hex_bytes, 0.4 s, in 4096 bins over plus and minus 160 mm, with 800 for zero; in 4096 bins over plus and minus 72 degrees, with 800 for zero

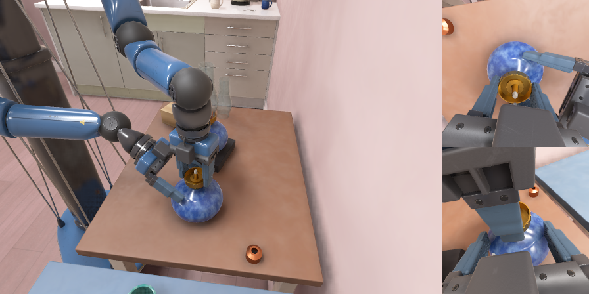R -69 461 423, 80 50 -33, -38 0 -92, 94. L -49 428 414, 0 100 0, -90 0 43, 55. Base. Camera 552, 1 63 77, 100 -2 0

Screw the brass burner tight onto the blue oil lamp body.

8077FF80180080080000080D7E28008008017E4865800800800
